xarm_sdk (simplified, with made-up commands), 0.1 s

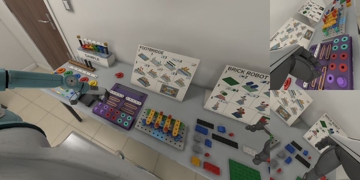R 383 -294 254, 0 0 -100, 100 0 0, 96, tips 15 -12 123, 21 106 124, 4 106 125. L 371 370 111, 5 -5 -100, -70 71 -8, 5, tips 15 -37 123, 24 -54 125, 5 -60 126. Base. Camera 110 34 669, 58 28 -77, 43 -90 0
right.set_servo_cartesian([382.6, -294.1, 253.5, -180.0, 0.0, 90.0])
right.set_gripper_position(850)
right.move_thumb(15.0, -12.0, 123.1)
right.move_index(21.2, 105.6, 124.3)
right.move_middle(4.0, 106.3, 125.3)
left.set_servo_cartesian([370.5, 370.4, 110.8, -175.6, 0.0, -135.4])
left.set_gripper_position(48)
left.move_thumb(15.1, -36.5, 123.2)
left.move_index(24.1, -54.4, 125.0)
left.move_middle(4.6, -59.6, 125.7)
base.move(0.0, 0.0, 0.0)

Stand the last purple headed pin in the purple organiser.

right.set_servo_cartesian([382.7, -294.4, 253.2, -180.0, 0.0, 90.0])
left.set_servo_cartesian([368.9, 375.1, 95.4, -175.7, 0.0, -135.6])
left.set_gripper_position(0)
left.move_thumb(18.0, -54.4, 116.0)
left.move_index(21.5, -45.4, 121.5)
left.move_middle(5.6, -46.1, 119.3)
base.move(0.1, 0.0, 0.0)
